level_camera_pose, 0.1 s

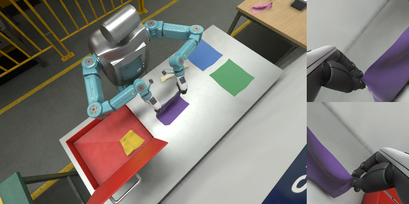R -14 885 320, 3 100 -4, 71 -4 -71, 0, tips 16 48 123, 23 55 127, 4 43 124. L 149 883 442, 2 100 -3, -48 4 87, 0, tips 12 -42 125, 21 -48 125, 6 -51 127. Base. Camera 1039, -4 92 39, 100 4 0
R497721330503600496571496429000t500500500i500500500m500500500 L537721360502600497452504587000t500500500i500500500m500500500 B500500500

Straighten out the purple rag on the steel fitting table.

R494726334499600500571501429000t502525486i496476489m501494496 L534726364500600501451499587000t507468484i498520490m499513493
